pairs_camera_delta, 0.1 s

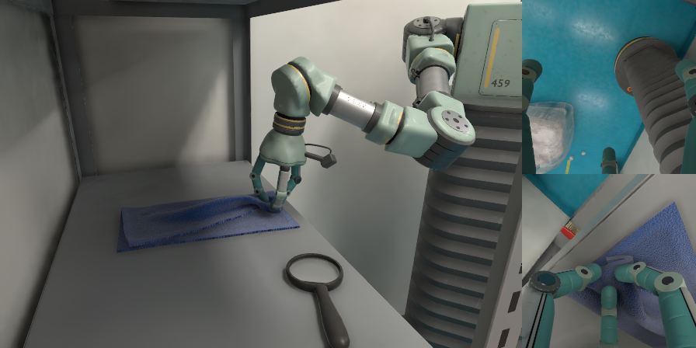R 26 52 744, -16 90 41, -80 12 -59, 19, tips 0 -18 146, 14 8 145, -16 9 146. L 564 -45 489, 0 94 34, -90 -15 41, 142, tips 0 82 147, 71 -41 147, -71 -41 147. Camera 1275, 0 -94 -34

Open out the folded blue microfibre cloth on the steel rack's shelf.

R: position x=+0 y=+2 z=+0 grip=-16 thumb thumb_x=+0 thumb_y=+8 thumb_z=-3 index index_x=-8 index_y=-5 index_z=-4 middle middle_x=+10 middle_y=-6 middle_z=-5 | L: position x=+0 y=+0 z=+0
